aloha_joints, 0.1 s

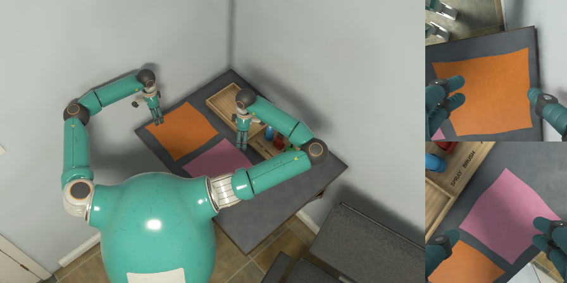R joints 52 101 -13 127 -71 97 63, 349 -343 227, 0 0 -100, -97 23 0, 87, tips 0 -53 145, 12 51 146, -12 51 146. L joints 110 36 -75 76 -85 90 86, 544 18 161, 0 0 -100, 93 38 -1, 74, tips 0 46 145, 12 -45 147, -12 -45 146. Torso joints 433. Base. Camera -540 -170 1550, 55 -3 -83, -8 -100 -2
[1.920, 0.622, -1.315, 1.324, -1.480, 1.577, 1.501, 0.59, 0.000, 0.046, 0.145, 0.012, -0.045, 0.147, -0.012, -0.045, 0.146, 0.902, 1.758, -0.230, 2.220, -1.238, 1.699, 1.092, 0.69, 0.000, -0.053, 0.145, 0.012, 0.051, 0.146, -0.012, 0.051, 0.146, 0.433, 0.000, 0.000, 0.000]

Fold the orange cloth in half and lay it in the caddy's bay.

[1.917, 0.621, -1.317, 1.329, -1.483, 1.572, 1.515, 0.61, 0.000, 0.049, 0.145, 0.012, -0.048, 0.147, -0.012, -0.048, 0.146, 0.933, 1.720, -0.249, 2.213, -1.258, 1.727, 1.095, 0.69, 0.000, -0.053, 0.145, 0.012, 0.052, 0.146, -0.012, 0.052, 0.146, 0.433, 0.000, 0.000, 0.001]
